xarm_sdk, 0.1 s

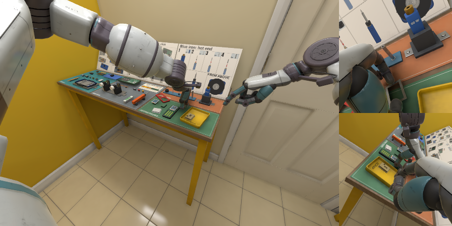R 793 38 104, -1 12 -99, -9 99 12, 0, tips 44 96 117, 40 136 150, 7 50 80. L 809 327 1, 2 0 -100, -97 -25 -2, 19, tips 24 -30 133, 26 -85 135, 9 -54 86. Camera 248 49 400, 67 45 -59, 56 -83 0
right.set_servo_cartesian([792.5, 37.7, 103.5, 173.4, 0.2, -175.0])
right.set_gripper_position(0)
right.move_thumb(44.5, 96.0, 117.1)
right.move_index(40.0, 135.8, 149.5)
right.move_middle(7.4, 50.1, 80.1)
left.set_servo_cartesian([808.5, 326.8, 1.3, -179.1, -0.3, -75.3])
left.set_gripper_position(135)
left.move_thumb(24.2, -30.5, 132.9)
left.move_index(25.7, -85.3, 135.0)
left.move_middle(9.0, -54.1, 85.6)

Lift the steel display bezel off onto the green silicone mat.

right.set_servo_cartesian([793.7, 35.1, 103.5, 173.6, 0.0, -175.0])
right.move_thumb(44.6, 96.0, 117.6)
right.move_index(40.3, 135.2, 149.9)
right.move_middle(7.4, 50.1, 80.2)
left.set_servo_cartesian([808.6, 327.2, -0.6, -179.1, -0.3, -75.3])
left.set_gripper_position(108)
left.move_thumb(25.0, -32.7, 132.0)
left.move_index(26.2, -82.3, 134.1)
left.move_middle(8.9, -54.1, 85.5)
